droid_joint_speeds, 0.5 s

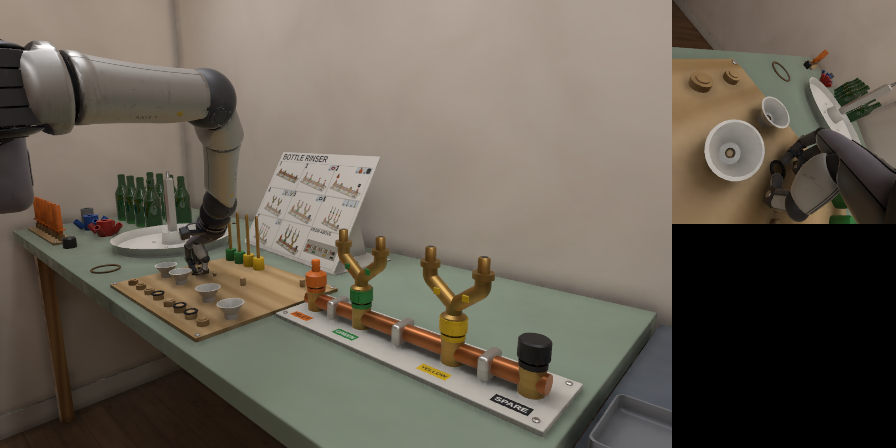R joints 96 -3 41 74 -13 -20 -72, 457 156 0, 0 0 -100, 0 100 0, 8, tips 15 24 90, 15 52 91, 5 36 58, -8 35 51. Torso joints 760. Base. Camera -16 -775 318, 69 70 -20, 71 -71 -1

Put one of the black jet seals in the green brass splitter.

[0.19, 0.03, 0.00, 0.16, 0.03, 0.01, 0.09, 0.95, 0.000, 0.000, 0.000, 0.000, -0.003, 0.000, 0.000, 0.000, 0.000, 0.000, 0.000, 0.000, 0.000, 0.000, 0.000, 0.000]
